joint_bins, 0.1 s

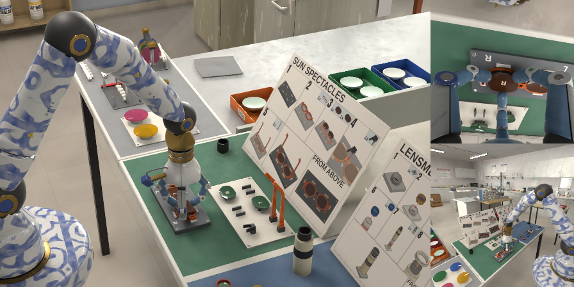R joints -14 29 -3 116 2 36 -61, 463 82 26, 0 0 -100, 34 94 0, 39, tips 0 -28 133, 23 14 133, -24 14 132. Torso joints 541. Base. Camera 96 -1145 1033, 29 79 -54, 94 -35 -1

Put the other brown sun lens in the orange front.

128 129 128 128 128 127 128 43 128 128 128 128 128 128 128 128 128 128 128 128 128
